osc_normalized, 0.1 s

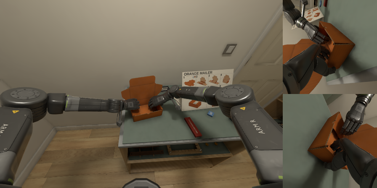R 607 -110 828, 36 10 -93, -23 97 2, 46, tips 14 15 124, 20 77 125, 4 75 125, -12 72 121, -28 74 109. L 573 66 861, 62 12 -77, -18 98 0, 43, tips 15 -20 124, 20 -83 126, 4 -72 126, -12 -73 122, -27 -74 109. Base. Head 0 38. Camera 96 -1 1397, 76 0 -65, 0 -100 0

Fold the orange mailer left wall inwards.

[0.000, 0.000, 0.000, 0.000, 0.000, 0.000, 0.37, 0.000, 0.006, -0.003, 0.000, -0.010, -0.002, 0.000, 0.000, 0.000, 0.000, 0.000, 0.000, 0.000, 0.000, 0.000, 0.001, 0.003, -0.014, 0.005, -0.017, -0.001, 0.21, 0.000, -0.008, 0.000, 0.005, -0.007, -0.002, 0.000, -0.007, -0.003, 0.000, 0.011, 0.000, 0.000, 0.011, 0.000, 0.000, 0.000, 0.000, 0.000, 0.000]
